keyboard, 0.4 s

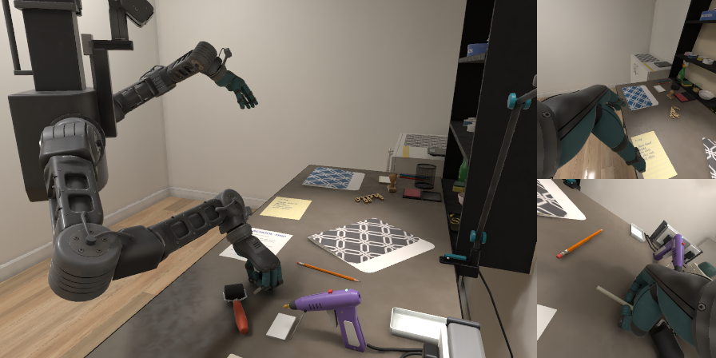R -8 519 804, 2 100 0, 81 -1 -59, 1, tips 18 32 106, 19 53 107, 6 43 74, -10 40 66. L -71 127 1351, 50 85 -16, -32 0 -95, 96, tips 15 12 123, 21 -106 124, 4 -106 125, -13 -107 122. Base. Camera 514, 0 29 96, 100 0 0

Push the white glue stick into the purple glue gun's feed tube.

R> x1 thumb 0 6 -1 index 0 -2 -2 middle 0 0 -3 ring 0 0 -3
